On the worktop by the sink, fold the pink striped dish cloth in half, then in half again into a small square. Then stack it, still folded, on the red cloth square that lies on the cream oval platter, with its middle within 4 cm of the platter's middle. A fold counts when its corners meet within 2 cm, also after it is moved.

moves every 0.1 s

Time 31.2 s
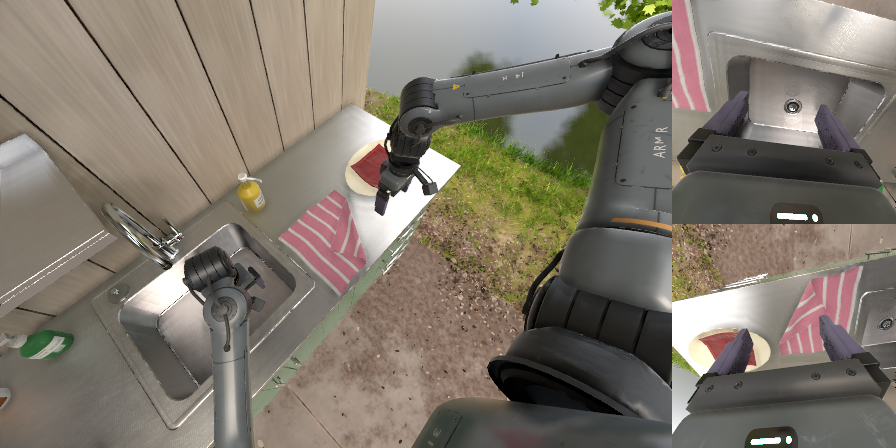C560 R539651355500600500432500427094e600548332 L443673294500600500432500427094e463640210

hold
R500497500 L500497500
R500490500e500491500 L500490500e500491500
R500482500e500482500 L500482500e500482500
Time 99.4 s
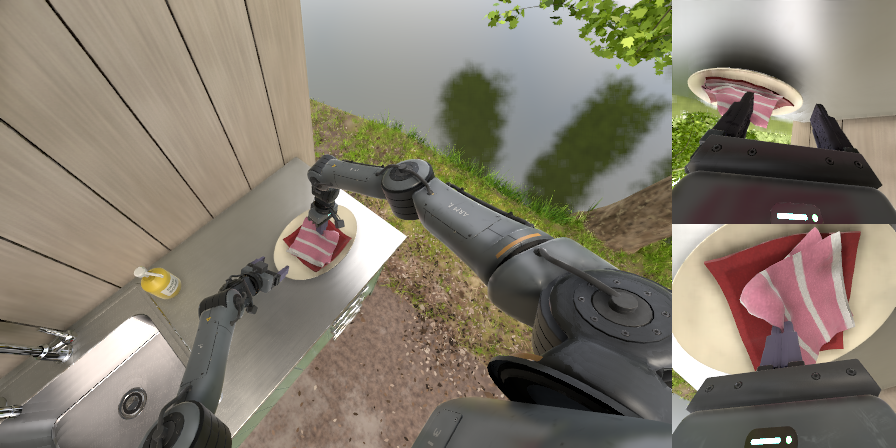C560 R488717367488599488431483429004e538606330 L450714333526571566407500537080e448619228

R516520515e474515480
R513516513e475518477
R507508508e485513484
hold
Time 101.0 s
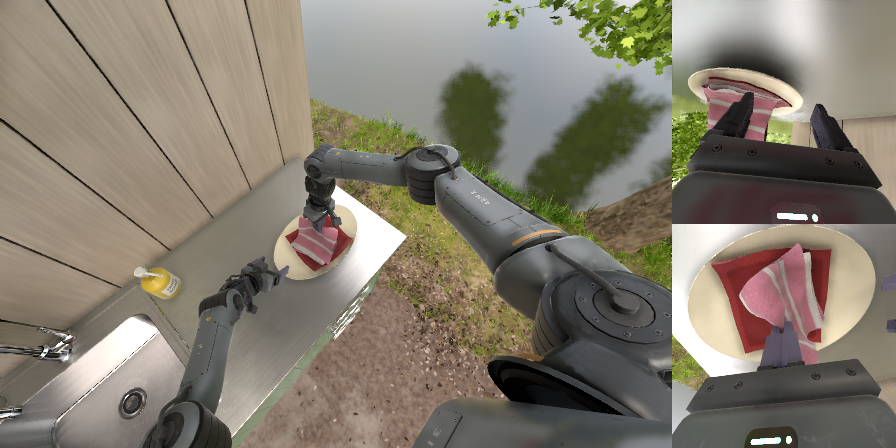C560 R485701362492599493431489429004e548601335 L450714333526571566407500537080e448619228

R481473475501500498500e498486505
R481475474501500499500e496488504
R483478475501500498500
R484481475
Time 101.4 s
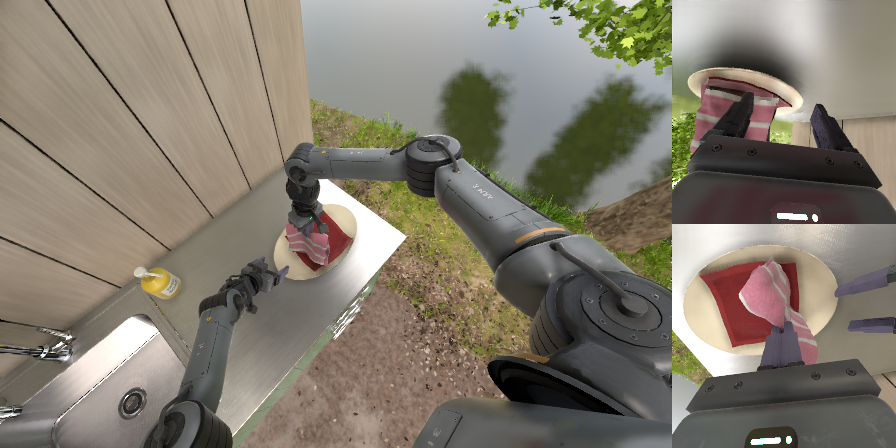C560 R477691350495600495430493429004e547596336 L450714333526571566407500537080e449619228

R483483474501499499500
R484484475501500499500
R486488478e488492500
R490495483e490491500
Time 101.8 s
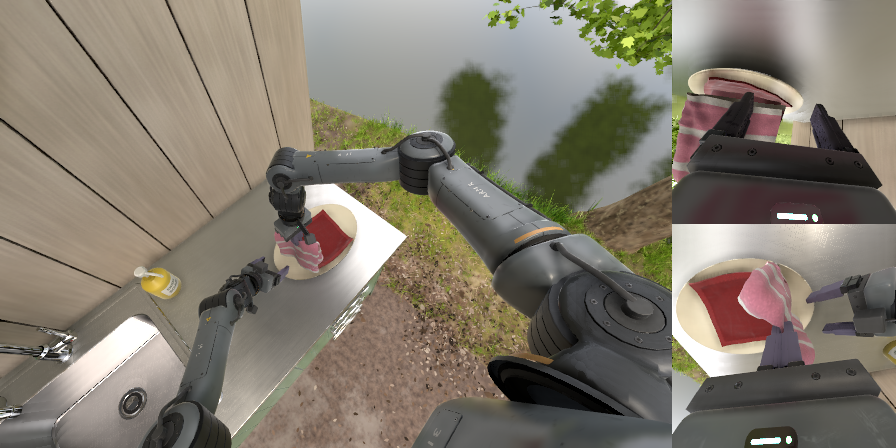C560 R470684340496600496430494428004e542594336 L450714333526571566407500537080e448619228

R495503492e495497499
R500512502499500501500
R504518512498500502500
R507519521498499502500
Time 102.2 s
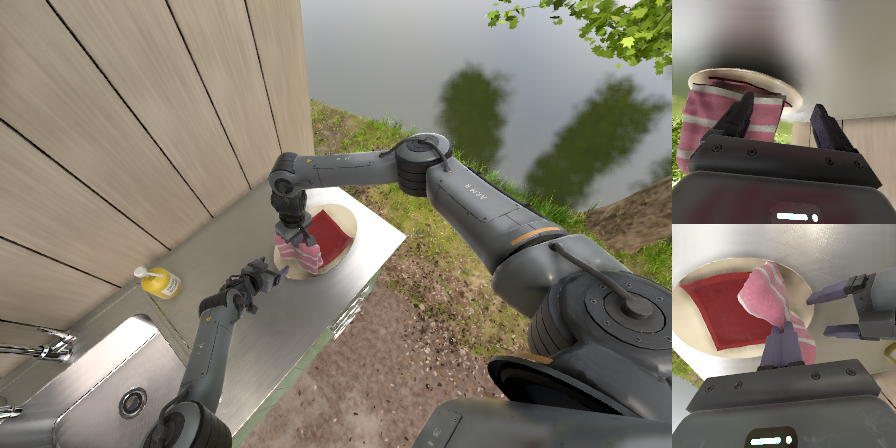C560 R471690342494600494431491428004e542595336 L450714333526571566407500537080e449619228

R509519527498500502500
R511519527
R514521525499500501500
R515524523499500502500
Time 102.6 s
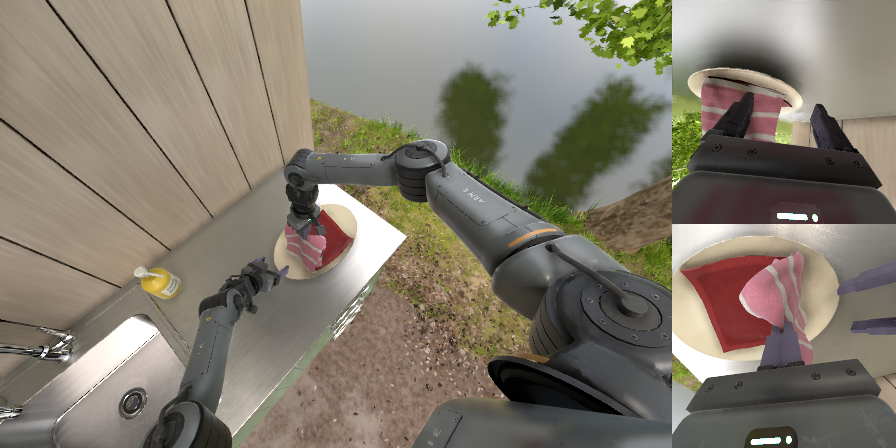C560 R476699354492599491431488429004e542598335 L450714333526571566407500537080e448619228

R516526521498500502500
R517526520
R516525520499500502500
R517523519
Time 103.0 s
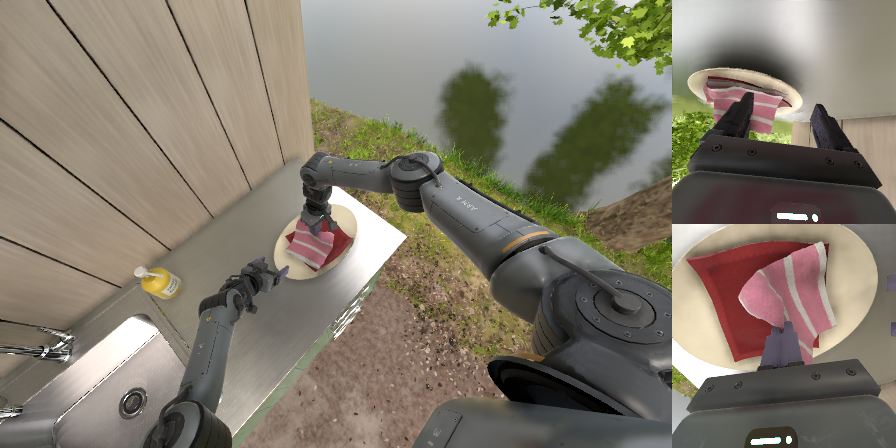C560 R484711363489599489431485429004e541603332 L450714333526571566407500537080e449619228

R517522518499500501500
R516522516
R515520515e476514482
R516519514500500501500e475516479
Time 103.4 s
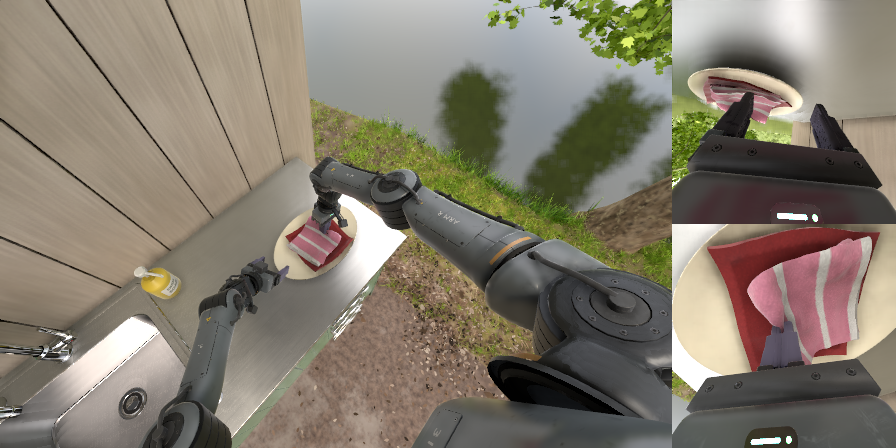C560 R490719369489599488431483429004e533609326 L450714333526571566407500537080e448619228

R511512512
hold
hold
hold
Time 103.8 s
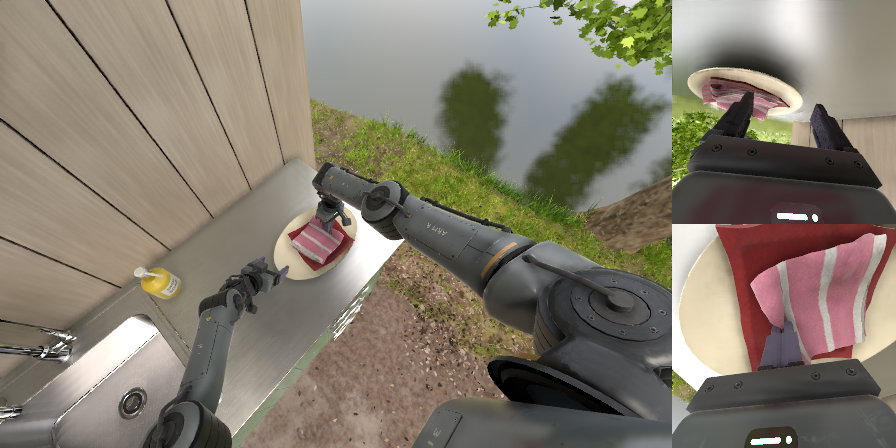C560 R493722372488598488432483429004e528612322 L450714333526571566407500537080e448619228

R500501500
hold
hold
R500500500500500500523
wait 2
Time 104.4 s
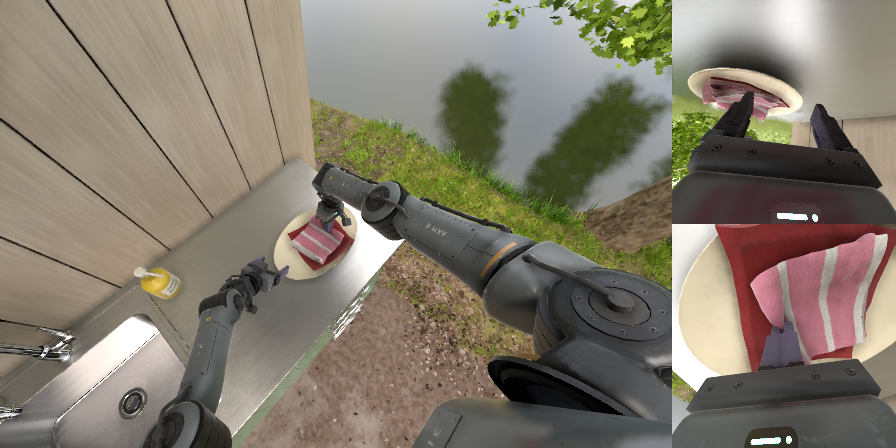C560 R493722372488598488432483429004e528612321 L450714333526571566407500537080e448619228

hold
hold
hold
R502496502 L500499496
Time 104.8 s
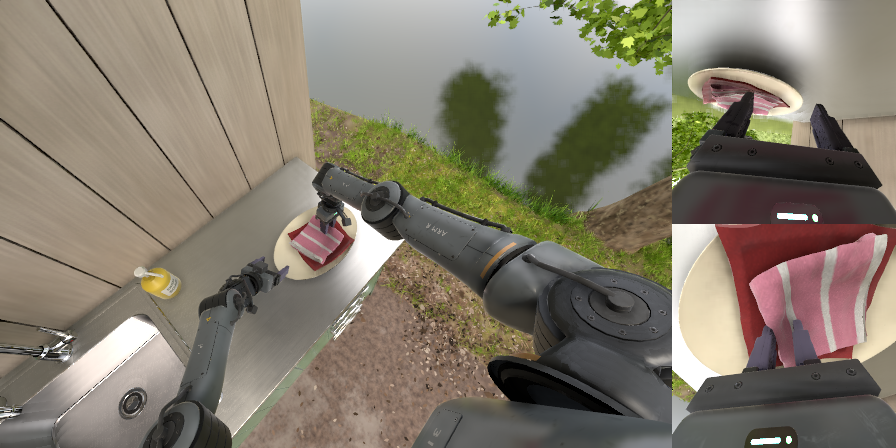C560 R493722372488599488432483429027e528612321 L450714333526571566407500537080e448619228

R506487505e517486518 L498494487
R508478506500500500508e533477530 L494488478
R509471506e540474530 L493484472
R513468500499500500524e546477526 L495483466
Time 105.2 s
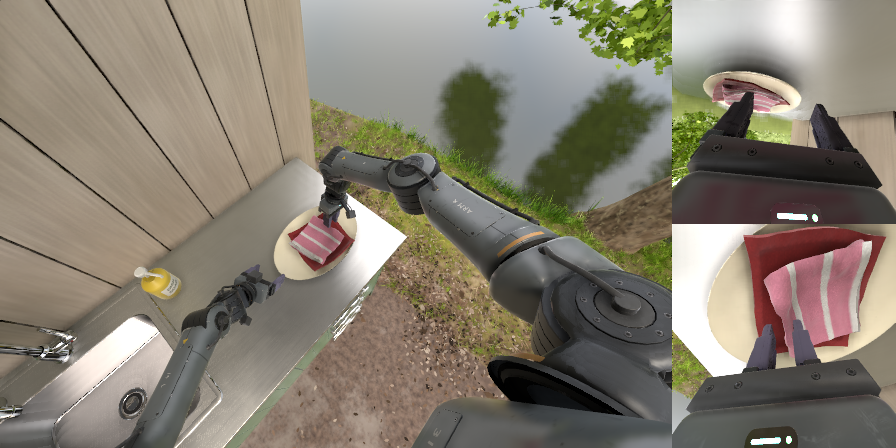C560 R497712374488599488432483429027e541604331 L447708322526571566407500537080e431620214

R521467492 L495482461
R527467485500500500532 L496482460
R531471478 L498484463
R529478475499500500509 L499487469
